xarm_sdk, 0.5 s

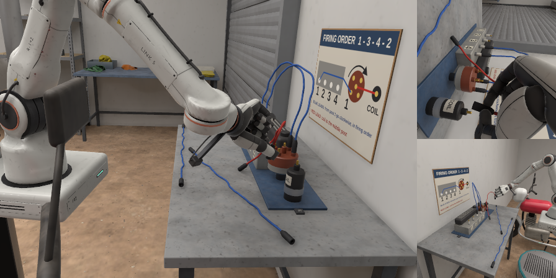R 695 57 174, 80 23 -55, -21 97 11, 0, tips 24 50 155, 26 79 157, 9 64 89, -14 62 79, -31 60 72. Base. Camera 582 -747 474, -7 94 -33, 99 9 4
arm.set_servo_cartesian([694.6, 56.7, 173.7, 168.8, 55.9, -177.2])
arm.set_gripper_position(0)
arm.move_thumb(24.4, 50.2, 154.5)
arm.move_index(25.9, 78.9, 156.9)
arm.move_middle(9.0, 64.2, 88.8)
arm.move_ring(-14.4, 61.6, 78.5)
arm.move_little(-31.3, 59.6, 71.6)
base.move(0.0, 0.0, 0.0)

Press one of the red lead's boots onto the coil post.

arm.set_servo_cartesian([774.7, 104.7, 167.6, 166.3, 63.1, -185.6])
arm.move_thumb(28.5, 70.0, 144.7)
arm.move_index(29.7, 61.4, 146.3)
arm.move_middle(9.0, 64.3, 89.0)
arm.move_ring(-15.1, 61.6, 78.4)
arm.move_little(-30.6, 59.8, 72.0)
base.move(0.1, -0.1, 0.0)
